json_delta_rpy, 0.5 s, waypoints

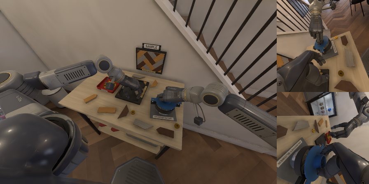R 479 -12 137, 56 12 -82, -21 98 0, 45, tips 15 15 125, 23 74 125, 7 75 125, -10 43 56, -22 42 51. L 419 175 151, -1 0 -100, -46 89 0, 38, tips 15 -20 125, 24 -73 125, 7 -73 126, -10 -40 66, -22 -40 59. Base. Head 20 47. Camera 108 28 557, 64 23 -73, 34 -94 0

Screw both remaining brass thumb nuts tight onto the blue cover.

{"right": {"position": {"x": 0.4, "y": 0.4, "z": -7.6}, "rotation": {"roll": 0.0, "pitch": -0.1, "yaw": 0.0}, "grip": 0.31, "thumb": {"thumb_x": 1.1, "thumb_y": 23.9, "thumb_z": -4.9}, "index": {"index_x": -1.9, "index_y": -11.8, "index_z": -1.9}, "middle": {"middle_x": 0.1, "middle_y": -11.0, "middle_z": -3.0}, "ring": {"ring_x": -0.2, "ring_y": -0.2, "ring_z": -0.1}, "little": {"little_x": 0.7, "little_y": -0.8, "little_z": 0.7}}, "left": {"grip": 0.39, "thumb": {"thumb_x": -0.7, "thumb_y": 0.1, "thumb_z": 0.0}, "index": {"index_x": 0.0, "index_y": -0.1, "index_z": 0.0}, "middle": {"middle_x": 0.0, "middle_y": -0.1, "middle_z": 0.0}, "ring": {"ring_x": 0.0, "ring_y": 0.1, "ring_z": -0.1}, "little": {"little_x": 0.4, "little_y": 0.0, "little_z": -0.6}}, "head": {"pan": -0.1, "tilt": 0.0}}
